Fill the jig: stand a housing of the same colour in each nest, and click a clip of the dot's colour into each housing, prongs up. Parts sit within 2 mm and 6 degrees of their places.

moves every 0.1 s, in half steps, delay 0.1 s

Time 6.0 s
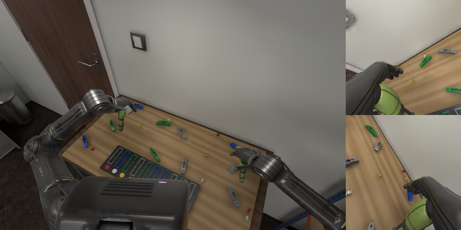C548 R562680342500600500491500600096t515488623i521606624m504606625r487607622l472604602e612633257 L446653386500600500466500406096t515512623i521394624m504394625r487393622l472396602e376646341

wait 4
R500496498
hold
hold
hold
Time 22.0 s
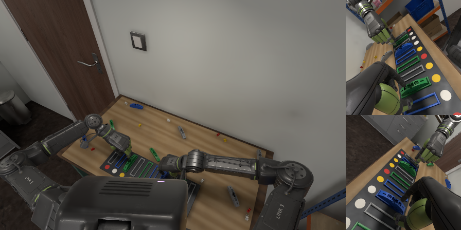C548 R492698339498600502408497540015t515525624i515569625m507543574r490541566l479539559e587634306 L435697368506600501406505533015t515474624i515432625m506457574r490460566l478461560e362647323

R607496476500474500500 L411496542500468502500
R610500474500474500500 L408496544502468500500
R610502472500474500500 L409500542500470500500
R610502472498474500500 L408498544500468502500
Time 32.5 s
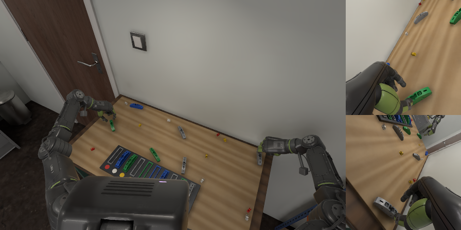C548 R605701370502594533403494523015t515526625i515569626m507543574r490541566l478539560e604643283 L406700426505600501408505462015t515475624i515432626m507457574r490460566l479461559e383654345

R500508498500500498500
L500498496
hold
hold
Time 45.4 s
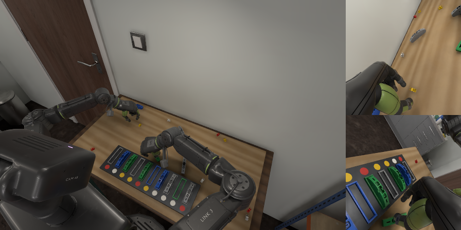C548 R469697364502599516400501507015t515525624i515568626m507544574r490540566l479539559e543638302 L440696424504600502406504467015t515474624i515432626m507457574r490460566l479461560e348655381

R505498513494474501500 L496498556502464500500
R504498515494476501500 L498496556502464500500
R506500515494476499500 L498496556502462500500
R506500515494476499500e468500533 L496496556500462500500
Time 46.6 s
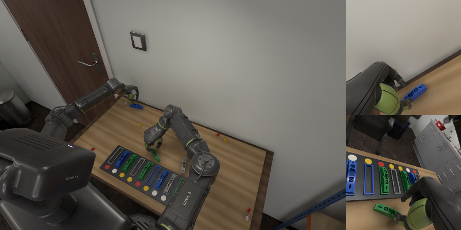C548 R471697375496600500412496452015t515525624i515568626m507544574r490540566l479539559e521643320 L437696462502600504462505408015t515474624i515432626m507457574r490460566l479461560e366660388

R500532502498490500500 L500530514502484500500
R502538500498494500500 L501538506502490500500
R502526496 L500524500
hold
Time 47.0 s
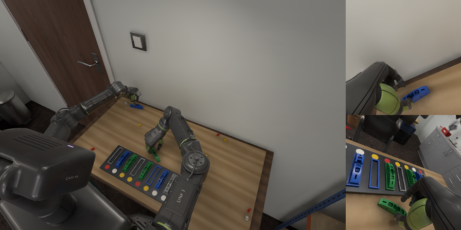C548 R471704376495600497416494446015t515525624i515568626m507544574r490540566l479539559e515647323 L437704466501600505472505404015t515474624i515432626m507457574r490460566l479461560e371663389

hold
hold
L500498498
hold
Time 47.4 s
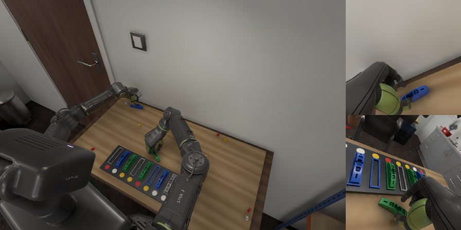C548 R472705375495600497416494446015t515525624i515568626m507544574r490540566l479539559e514647323 L437704466501600506472506404015t515474624i515432626m507457574r490460566l479461560e371663389

R498504498 L498504498
R493514495502498500500 L496514498
R493522493 L494524497498500500500
R494524495500498500500 L496526498
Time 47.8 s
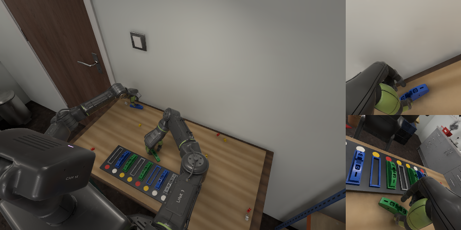C548 R471707375495600497416495445015t515525624i515568626m507544574r490540566l479539559e514648323 L436706466501600505472505404015t515474624i515432626m507457574r490460566l479461560e371664388

R498520498t500505500i500494500 L498522496t499495500i500506500
R500514496 L500516496
R500506496t500505500i501494500 L500506498i500507500
Rt500504500i501494500 Lt500496500i500507500
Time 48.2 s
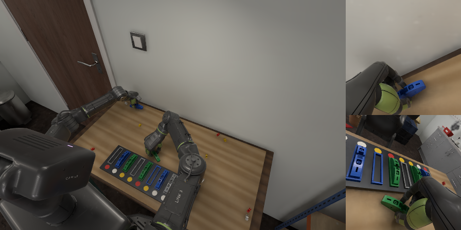C548 R470711375495600497417494445009t515530624i515563626m507544574r490540566l479539559e512651324 L436712466502600504472505404009t515470624i515437626m507457574r490460566l479461560e371666387

Rt500504500i501494500 Li501507500
Rt500504500i501494500 Lt501496500
R500486496t500504499i500495498r500500499e499486506 L500486496t501495498i501507497l500500499
R500466496t501510496i502489495m500500497r500500497l500500498 L500464496t501488496i502513495m500500497r500500497l500500497
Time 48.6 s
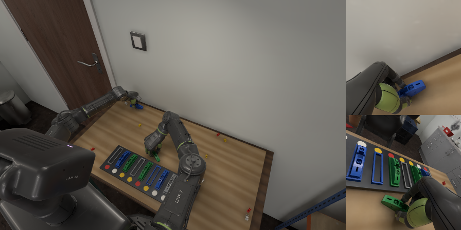C548 R470711375495600497417494445005t515532625i516559627m507544574r490540566l479539559e512651324 L436711466502600504472505404005t515469625i516441627m507457574r490460566l479461560e371666387

R503446494500504500500t502517494i503484493l501500497 L503442488502506500500t502482494i503518493
R508436487500510500500t502518494i503484494m500500497r500500497 L509432471500516500500i503516494m500500497r500500497l501500497
R515444478502516500500m500500497r500500497l501501497 L516442449500526500500i503517493m500500497r500500497l501499498
R519462472502520500500m500500497 L522460430500532500500m500500497l501499498
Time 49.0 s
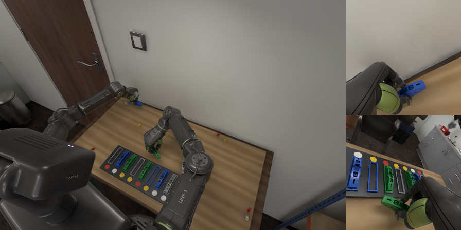C548 R471700374496600498414495449003t515533624i517558625m507544571r490540563l479539556e517645322 L437700462502600505464505407004t515468624i516443626m507456571r490460562l479460556e368663388

R524478467500522500500m500500497r500500497l500501498 L528480417500536500500m500500497r500500497l500500498e467488492
R524490465500524502500m500500497r500501497l500500498 L528492411498536500500
R524498463500524502500e553496456 L529496407498536500500i503516494m500500497r500499497l500500498
R524500463500522500500m500500497r500501497l500501498 L529498405498536500500
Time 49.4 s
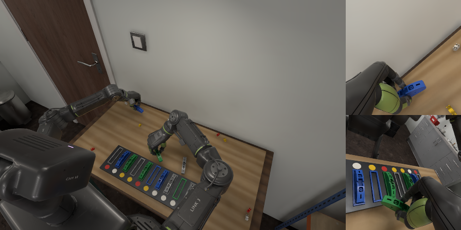C548 R476696367495600499407495465003t515533624i517558625m507544567r490541559l479540553e531643314 L443696444503600505441505419004t515468624i516443625m507456567r490460559l479460554e360660386

R524496463500522500500 L529498407500536500500m500500497r500499498l500499498
R524498463500522502500m500500497r500501498l500501498 L529500407500536500500
R526498463500522502500 L529498407498536500500
R526498463500524500500 L531498407498536500500t502482494m500499498r500499499l500499499
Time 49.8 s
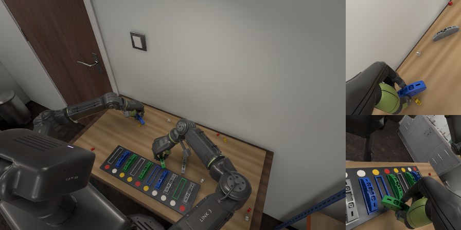C548 R482697359495600500402495481003t515533624i517558625m507544564r490542557l478541551e541643303 L449696424504600504421506439004t515468624i517443626m507456564r490459557l478459552e356660384

R526498463500524500500e536490448 L531498407498536500500
R526498465500522500500 L529498407498536500500
R524498465500522500500 L529498409500536500500r499498499
R524498463500522500500 L529498409500536500500
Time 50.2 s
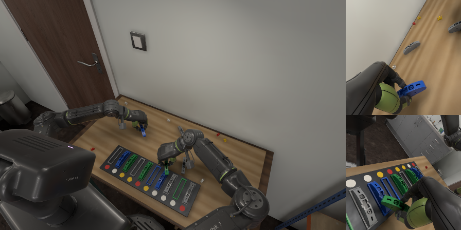C548 R487697352495600501400495499003t515533624i517558625m507544563r490542556l478541551e549641291 L456696404505600502407505462004t515468624i517443626m507455563r490458556l478458551e356661383

R524498463500522502500 L529496409498536500500
R526498463500522502500 L531496407498536500500
R526498463500524500500 L529498407500536500500
R524498463500524500500 L529498409500536500500
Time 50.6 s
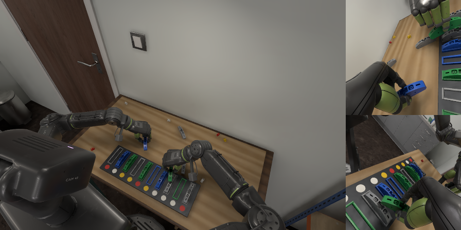C548 R493697344495600501401494516003t515533624i517558625m507544563r490542556l478541551e555641278 L462696383505600501401505489004t515468624i517443626m507455563r490457556l478458551e360664384

R524498465500522500500e515490443 L529496409498536500500
R524498465500522500500e513486443 L529498409498536500500
R524498465502522500500 L528498413500536500500
R522500466500522500500 L526498418500536500500
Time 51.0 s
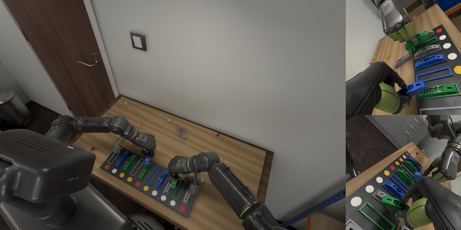C548 R498697336495600503406494533003t515533624i517558625m507544563r490542556l478541551e558639265 L469696363505600499402505517004t515468624i517443626m507455563r490457556l478458551e370669386

R517502472500520500500 L522502430500534500500
R512512479500518500500 L516512446500528500500
R510524485500514500500t503517494m500501499r500501499 L508522463498520500500
R505532491500508500500 L504532480498512500500
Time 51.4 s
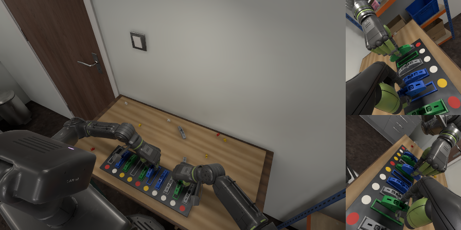C548 R502699331495600504412494547003t515533624i517558625m507544563r490542556l478541551e559638254 L474698349504600499408504539004t515468624i517443626m507455563r490457556l478458551e381673386

R500528496 L501530492500506500500
L498512496
Lt503482494
R498498500 L498498500
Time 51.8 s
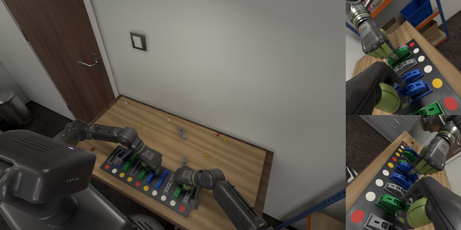C548 R503704330495600504413494549003t516533624i517559625m507545562r490543556l478541551e559641253 L474703348504600498410504543004t515468624i517443626m507455563r490457556l478458551e382675385

hold
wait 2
R496498500 L496498500
hold
L498498500
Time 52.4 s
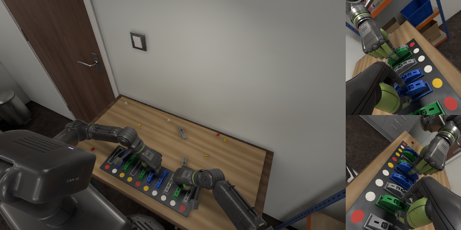C548 R503704330495600504413494549003t516533624i517559625m507545562r490543556l478541551e559641253 L474703348504600498410504543004t515468624i517442626m507455563r490457556l478458551e382675385

R498498500
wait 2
R498506502500498498500 L500506500
R496512502 L500514500502498498500
R496514502500498498500 L500516498
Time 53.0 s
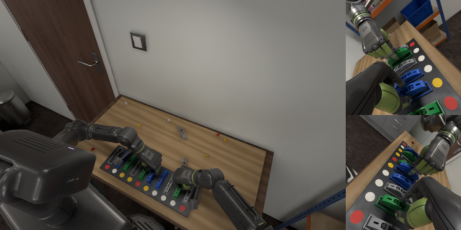C548 R503704331496600504413494548003t516533624i517559625m507545562r490543556l478541551e559641254 L474704348504600499410504543004t515468624i517442626m507455563r490457556l478458551e382675385

R498514500 L500514498
R498512498 L500512500
R498508498 L498508500
R498504500 L498506500
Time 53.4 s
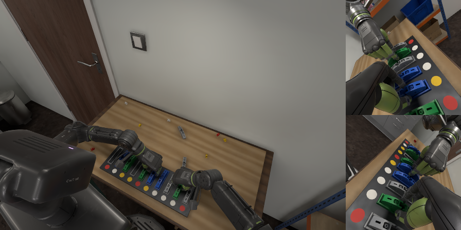C548 R502708331497600504412495548003t516533624i517559625m507545562r490543556l478541551e559643255 L474707348505600499410505542004t515468624i517443626m507455563r490457556l478458551e381677383

R498504500 L498504498
Lt503483494
hold
hold
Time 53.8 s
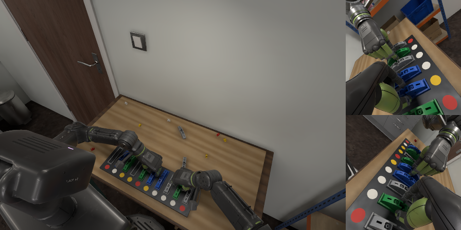C548 R502709331497600504412495548003t516533624i517559625m507545562r490543556l478541551e559643255 L474708348505600500410505542004t515468624i517442626m507455563r490457556l478458551e381677383

Rt501508498i500492497 Lt502491498i501508497
Rt499500500i500499500 L498500500t500500501i500500501
Rt500498500i500502500 Lt500502500i500498500
Rt500496500i500504500 Lt500504500i500497500
